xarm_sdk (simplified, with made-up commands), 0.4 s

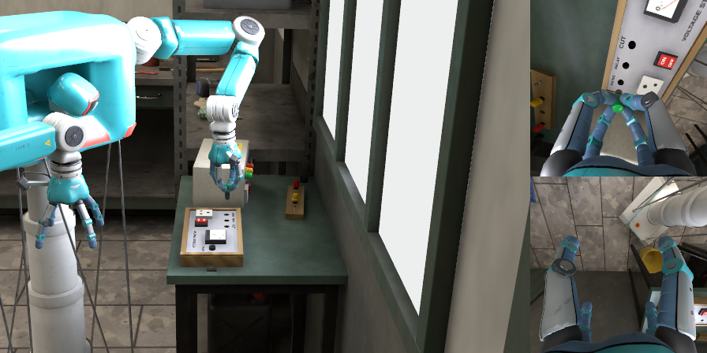R 320 -152 178, 0 0 -100, 0 100 0, 126, tips 0 -73 123, 72 0 123, 0 72 123, -72 0 123. L 261 374 115, 3 6 -100, 24 -97 -6, 11, tips 0 12 122, 13 0 122, 0 -13 122, -12 0 122. Base. Camera 1472 -914 815, -60 72 -35, 76 65 3
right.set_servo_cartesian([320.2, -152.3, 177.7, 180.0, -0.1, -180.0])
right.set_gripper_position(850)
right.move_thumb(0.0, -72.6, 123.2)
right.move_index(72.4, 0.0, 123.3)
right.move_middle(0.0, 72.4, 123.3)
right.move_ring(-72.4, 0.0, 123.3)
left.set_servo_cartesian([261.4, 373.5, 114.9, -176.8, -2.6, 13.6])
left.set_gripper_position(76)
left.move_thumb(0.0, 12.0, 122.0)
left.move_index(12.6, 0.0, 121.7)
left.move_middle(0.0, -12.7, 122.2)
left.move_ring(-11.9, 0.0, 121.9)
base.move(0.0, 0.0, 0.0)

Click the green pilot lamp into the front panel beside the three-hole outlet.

right.set_servo_cartesian([320.5, -152.1, 177.5, 180.0, -0.1, -180.0])
left.set_servo_cartesian([260.4, 375.3, 87.7, -176.8, -2.7, 13.7])
left.set_gripper_position(2)
left.move_thumb(0.0, -7.3, 108.8)
left.move_index(-14.9, 0.0, 102.1)
left.move_middle(0.0, 16.0, 101.2)
left.move_ring(15.2, 0.0, 103.0)
base.move(0.1, 0.0, 0.0)
